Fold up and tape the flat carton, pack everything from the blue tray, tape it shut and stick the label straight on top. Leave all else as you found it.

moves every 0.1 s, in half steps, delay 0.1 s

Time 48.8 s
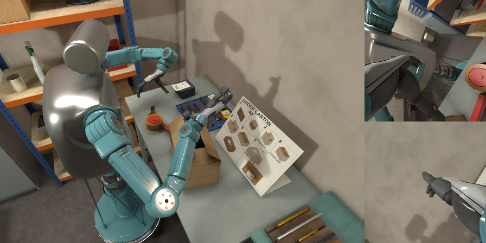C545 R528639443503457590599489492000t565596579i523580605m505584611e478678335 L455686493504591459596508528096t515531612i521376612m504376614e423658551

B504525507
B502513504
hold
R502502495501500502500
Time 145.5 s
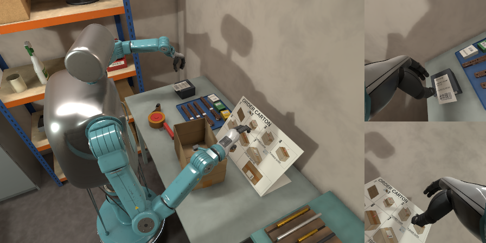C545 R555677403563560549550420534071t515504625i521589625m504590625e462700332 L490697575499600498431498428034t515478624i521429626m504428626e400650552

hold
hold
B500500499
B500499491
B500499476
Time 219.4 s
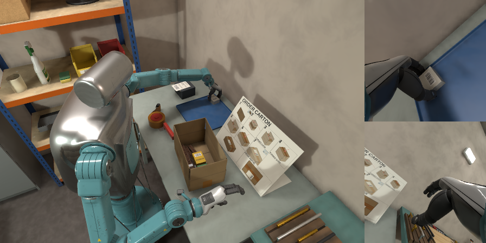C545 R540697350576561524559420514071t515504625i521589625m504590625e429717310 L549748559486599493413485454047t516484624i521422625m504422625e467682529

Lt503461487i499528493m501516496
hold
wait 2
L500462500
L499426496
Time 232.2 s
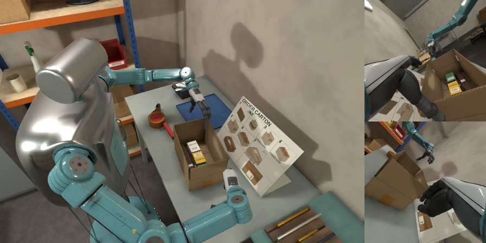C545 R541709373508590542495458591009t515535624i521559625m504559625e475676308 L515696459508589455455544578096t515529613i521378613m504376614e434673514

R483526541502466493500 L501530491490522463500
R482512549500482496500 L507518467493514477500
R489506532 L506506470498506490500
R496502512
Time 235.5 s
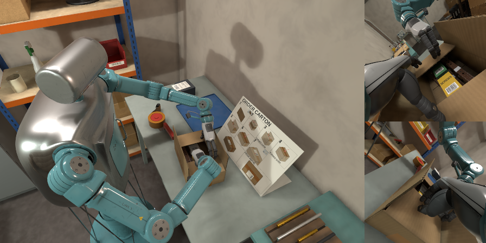C545 R513724405509597522471481594012t513534624i521561626m504562626e474684318 L525726429496599490473509596096t515530613i521378613m504376614e459676486

Ri500498499 L499518498508500503500
R500502500
Lt500498501m501501501
hold
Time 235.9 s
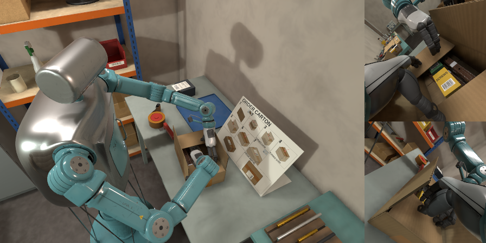C545 R512727405509598519471484594011t515534624i521560625m504560626e473685319 L525730429492600499473499596096t515530612i521378613m504376614e462675482

hold
Lt500497501
R503500501
Lm500501501
Lt500499501i500501500
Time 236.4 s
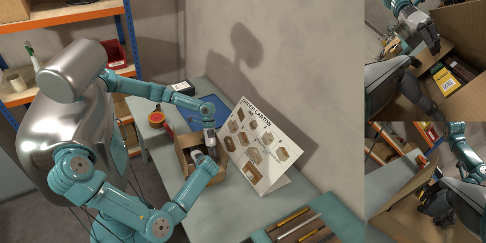C545 R512727405509598519471484594011t515534624i521560625m504560626e473685320 L525730428492600499473499596096t515530612i521378613m504376614e462675482

Lt500496503i500504502m500503501
Lt500491505i500507503m500504501
Lt500490506m500505502
Lm500504502
Lt500495503
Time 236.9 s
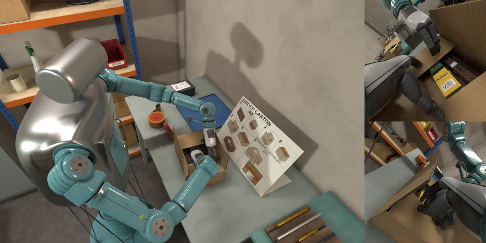C545 R512727405509598519471484594011t515534624i521560625m504560626e474684320 L525730428492600499473499596096t515525615i521384616m504377614e462675482

Lt500498501i500499500
Lt500500499i500497499m500502501
R501466497 Lt500502499i500496499m500501501
R501418491 L498508501t500502499i500496499
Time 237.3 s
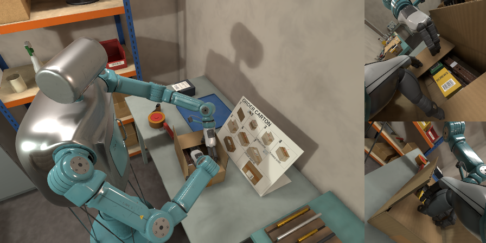C545 R512727405509598519471484594011t515534624i521560625m504560626e474685320 L525730428492600499473499596096t515524616i521383616m504377614e462675482

R496390491e525456476 L497506499t500503499i500497499
R491390493t500499500i500501500m500501500 Li500498499m500500501
R476410498498502490500t500493500i500507500m500507500 Lt500502499m500499500
R459434505495504476500t500488500i500512500m500512500 Lt500502499i500499499
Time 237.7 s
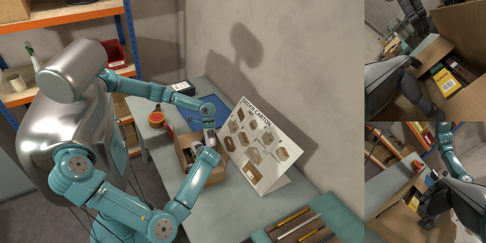C545 R512707404509598519472484594011t515534624i521560625m504560626e478677316 L525730428492600499473499596096t515526615i521379614m504378615e462675482

R442460509492506462500t500487500i500513500m500513500
R430478514490508452500 Lt500501499
R423492516491510448500 Lt500501499
R421498517491510448500
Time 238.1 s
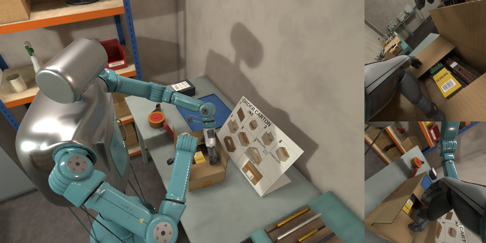C545 R501697405534593513473496596037t515521624i521573625m504573626e478675311 L525730428492600499473499596096t515528614i521378614m504378615e462675482

R444516515495508459500
R473540513497504475500
R504544511498502490500
R528526511
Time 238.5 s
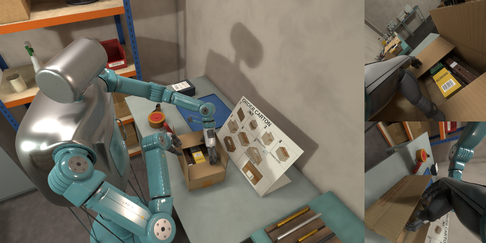C545 R490700408560580507479507598040t515520624i521574625m504575626e475681315 L525730428492600499473499596096t515529613i521378614m504378615e462675482

R531514509
R521512505
R521510505
R528510506499500503500
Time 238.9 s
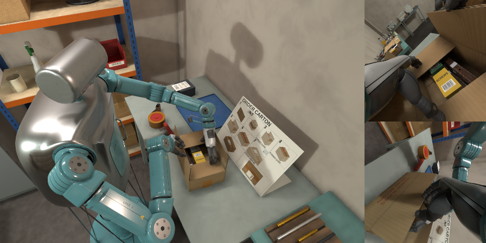C545 R495704410561579507479508598040t515519624i521574625m504575626e474682315 L525730428492600499473499596096t515529613i521378614m503378615e462675482

R535510508
R540514509
R541518508501500502500
R541520508501498504500i499502501
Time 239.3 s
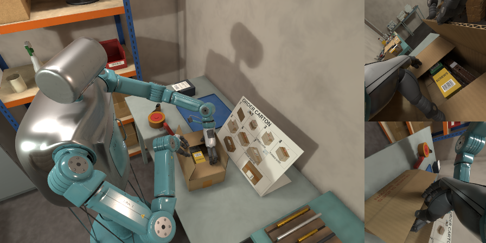C545 R500706412560580507479508597039t515519624i521573625m504575626e475681316 L525730428492600499473499596096t515529613i521378614m503378615e462675482

R541522508504496505500
R543526507507496506500
R536534505508494510500
R527542503505494518500i499503500 Lt500498501i500503502m501502502
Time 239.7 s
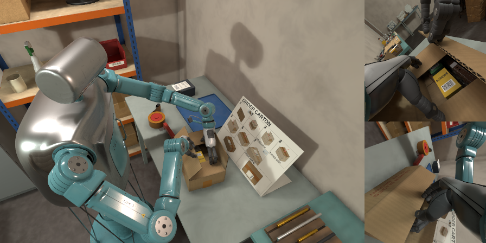C545 R508710413557582511476504597040t515519624i521573626m504575626e476680316 L525730428492600499473499596096t515529613i521378614m503378615e462675482

R515548501501494532500i500503500 L495472504t500489505i500509505m501506503
R506552498499496543500 L489424506t501477509i499517507m501510504
R497548497498496552500t502500500i501500500 L484392508t502465510i499523507m500514504e502460544
R490544495497496555500t504500501i500499500 L484384508t502468507i499520505m500512503e505454541
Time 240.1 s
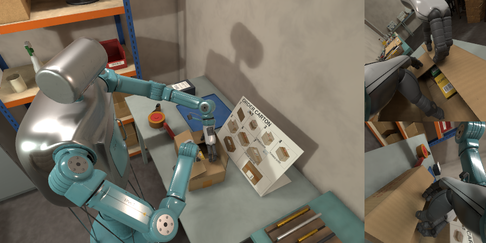C545 R511719414538591515472496596041t512519624i521576626m504575626e477679318 L524723428492600499473498596096t515519618i521387618m504383617e462673485

R490530495499498541500i500498500 L493406515498490501500t499518494i501486496m500494500
R494518496t506499501 L504434522493476505500t499524495i501485498m500495502
Rt506499500 L509462524489462506500t499516498i501493501m500502505
Rt507499500 L511478524487452505500t500498502i500509505m500510505
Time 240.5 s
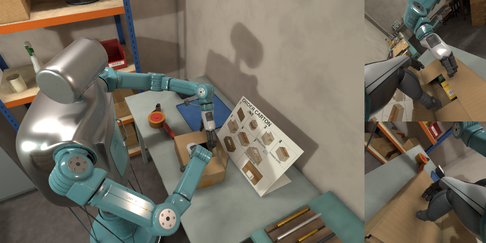C545 R509724413513598514472490596039t512520624i521574626m504575626e479679322 L523704431492600497465500594096t515514621i521388620m504386620e461666493

Rt508498500 L511488524487446505500t500496503i500513505m500512504
R496508500 L511492524485444506500t500493502i500512502m500511501
Rt508498501 L514492525485444506500t500489502i500509501m500511500
Rt508498501 L510496520489460504500t500488502i500510500m500512500
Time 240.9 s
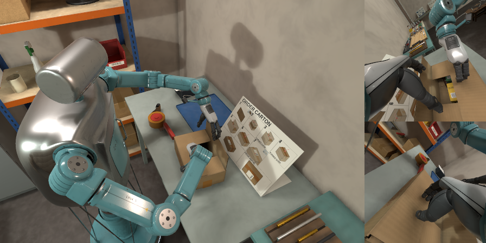C545 R509724413513598514472490596040t513520624i521574626m504575626e479679322 L525700436491598484433506574096t515513623i521400625m504399625e455667500

L505498509t500488501i500512500m500512500
L503500501500496500500t500492500i500512500m500512500
Rt508499501 Li500512500m500512500
Rt508499500 Lt500497498i500512500m500512500
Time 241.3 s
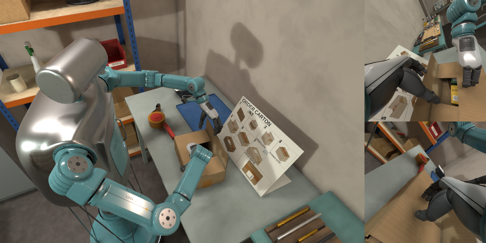C545 R509724413513598514472490596040t514519624i521574626m504575626e479679322 L526699438493597478421508561067t515497626i521415625m504414625e452668503

R500500500500500500500 Lt500492499i500505500m500505500
Lt500488500i500505500m500505500
Rt505498500 Lt500487500
Rt503498501 Li500507499m500504499
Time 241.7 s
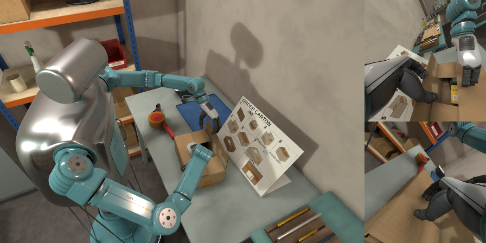C545 R509723413514598514472491596040t519520624i521574626m504575626e479678322 L526699438493597478421508561050t515489624i521424625m504424625e452668503

Rt502498501 Lt501477496i499516496m500509498
Rt501498501 L501500502500498500500t503467490i499522493m500512496
R493514498501500504500t500498500 L502500506496490501500t500502501i500494501m500498501
R488520496 L506498511494480502500
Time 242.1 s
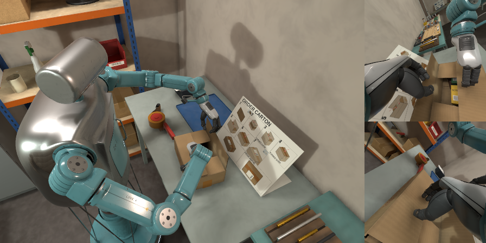C545 R509723413514598514472491596040t519519625i521574626m504575626e479678322 L526699438493597478421508560012t516465621i520441622m504434623e452668503

R490518495t500499500 L509496518491464504500
L514496525487452505500t499508501
L515496529487446505500m500499500
L517496528487444505500
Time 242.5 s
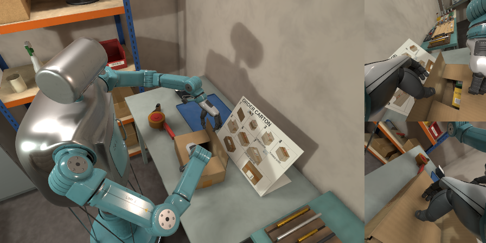C545 R508724413513598514472490596040t514519624i521574626m504575626e478679321 L528698441497596471408509539036t515478625i521427625m504427625e449669505

L514496527485444506500
R497514499501498504500 L514496527485444506500
L514496527487444505500
Rt504499501 L516496524487446505500
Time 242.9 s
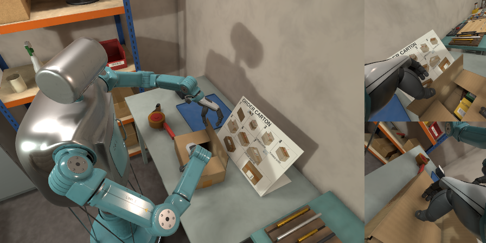C545 R508724413513598514472490595040t514519624i521574626m504575626e479679322 L532697447507592462400507499037t515479624i521427625m504427625e446672507

L510498515491464504500
Rt505499501 L505500507
L503500501
Rt505499500
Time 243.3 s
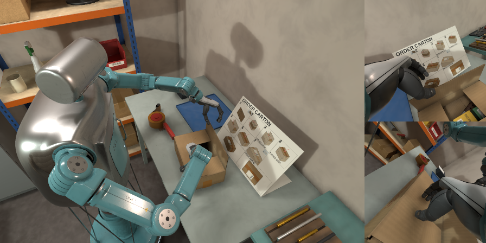C545 R508724413512598514472490595040t514519625i521574626m504575626e479679322 L534697450515590459404504473037t515479624i521427625m504427625e445674505

hold
hold
R495514498 L495526498
R494514496 L490552495
L492558497
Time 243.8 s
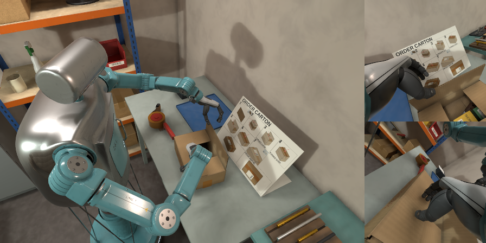C545 R508724413512598514471490595040t515519624i521574626m504575626e479679322 L534698450515590459404504473037t515479624i521427625m504427625e445675505

R495514498 L497544499t500497500i500502500m500503500
Rt506498501 L500526500t500494500i500504500m500505500
hold
Lt500495500i500504500m500505500
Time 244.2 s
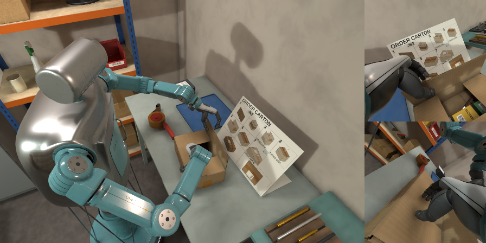C545 R508724413513598514471490595040t514520624i521574626m504575626e478679321 L532707450515590459404504473033t515477624i521429625m504429625e442679504

Rt507498501 Lt500496500i500504500m500505500
Lt500496500i500504500m500505500
Lt500496500i500504500m500505500
Lt500496500i500504500m500505500
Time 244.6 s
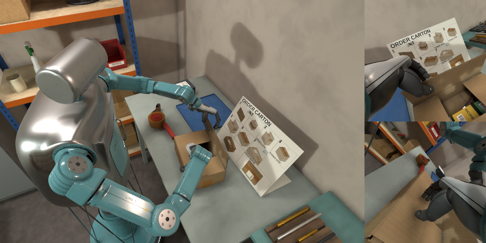C545 R508724413513598514471490595040t514520624i521574626m504575626e478679321 L532708450515590459404504473021t515471624i521434625m504435625e442679504

Lt500496500i500504500m500505500
Rt508498501 Lt500496500i500504500m500505500
Lt500496500i500504500m500505500
Lt500495500i500504500m500505500
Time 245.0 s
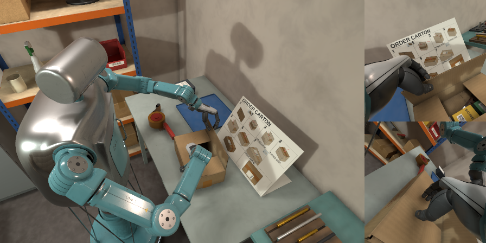C545 R508724413513598514471490595040t514520624i521574626m504575626e478679321 L532708450515590459404504473011t515466624i521438625m504442625e442679504

Lt500495500i500505500m500505500
Rt508497500 Lt500495500i500505500m500505500
Lt500499500i500505500m500501500
Lt500500499i500505500m500500499
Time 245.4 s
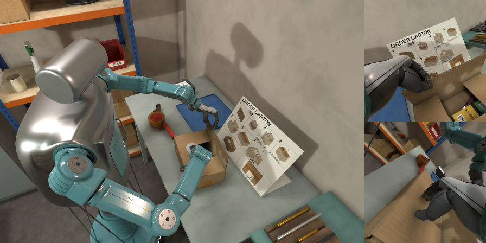C545 R508724413513598514471490595040t515520625i521574626m504575626e479679321 L532708450515590459404504473002t516462625i521444625m504446626e442679504

Lt500491497i500504498m500504498
Lt502476491i499512494m500509496
Lt504464482i499520489m501513493
Lt505461478i499523487m501515492
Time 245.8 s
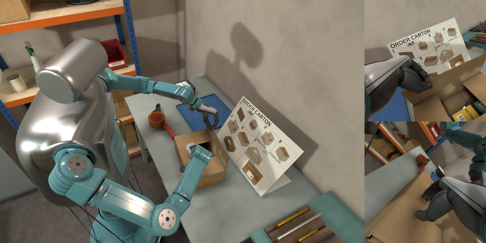C545 R508724413513598514471490595040t515519624i521574626m504575626e478679321 L532708450515590459404504473000t515461624i521447625m504447626e442679504

L500500500t505463479
L495500498501500497500
Rt509497501 L486502497503500490500
L476504494506500481500e469510514
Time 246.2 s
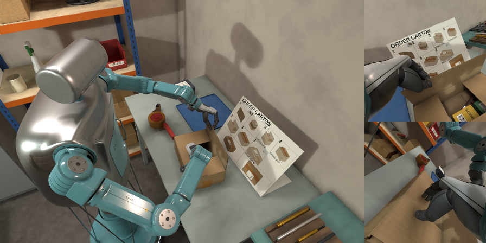C545 R508724413513598514471490595040t515519624i521574626m504575626e478679322 L532708450516590459404505473000t516459624i520447625m507447626e442679505

L469506491507500474500
L462510489508500469500
L459516488508500465500
L458520486510500464500
